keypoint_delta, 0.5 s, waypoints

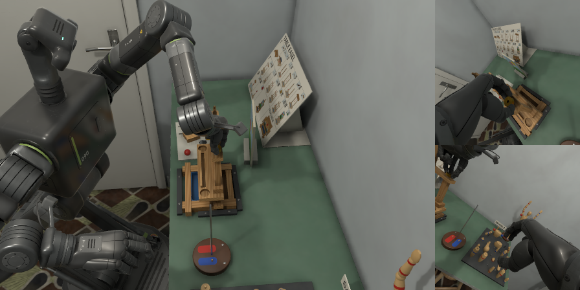R -179 711 372, 42 91 6, 90 -42 14, 46, tips 15 16 124, 24 77 125, 6 77 125, -10 40 66, -21 39 59. L -1 726 720, 2 100 0, -31 1 -95, 18, tips 16 -32 123, 23 -65 124, 6 -65 124, -10 -40 63, -21 -39 57. Base. Camera 1021, 0 71 71, 100 0 0

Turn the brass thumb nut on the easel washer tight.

R500500500504498500496502499t500500500i500500500m500500500r500500500l500500500 L500501503493499522505499475t500493498i500503500m500507498r500500495l501500496 B500500500
